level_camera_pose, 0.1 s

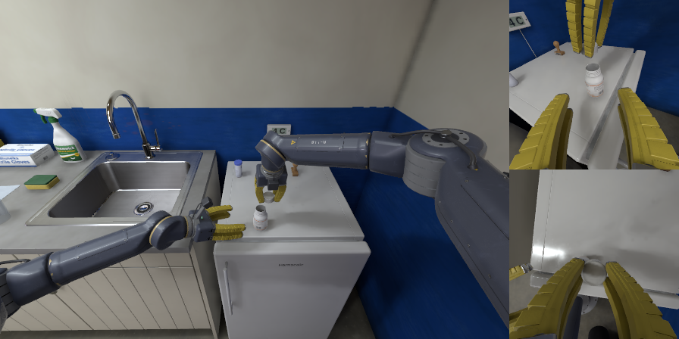R 50 521 578, -2 96 26, 100 -1 9, 33. L -65 564 505, 79 38 48, 52 0 -86, 77. Camera 652, 0 57 82, 100 0 0
R512630395498596526600499509033 L484641376579538548552500414077

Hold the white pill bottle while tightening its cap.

R507630390496597526599500513022 L484641376579538548552500414076
